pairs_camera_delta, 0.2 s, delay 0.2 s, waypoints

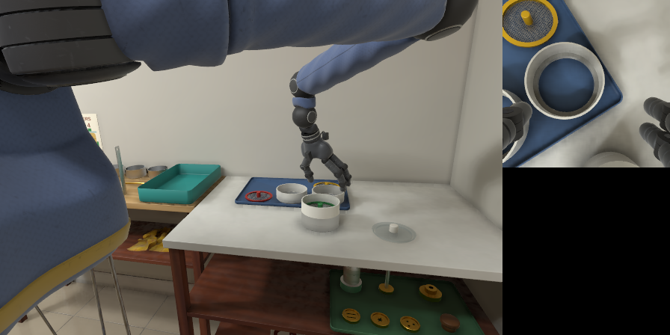R 268 47 1063, 38 80 47, 67 11 -73, 120, tips 0 -71 177, 15 72 179, -15 71 179. Base. Camera 461, -4 -96 -28

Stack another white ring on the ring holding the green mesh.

position x=+23 y=+3 z=+55 rotation rx=+6.0 ry=+9.9 rz=+1.7 grip=+13 thumb thumb_x=+0 thumb_y=-7 thumb_z=-1 index index_x=+0 index_y=+5 index_z=+0 middle middle_x=+0 middle_y=+5 middle_z=+0 | base forward=+0 left=+1 turn_left=+0.0
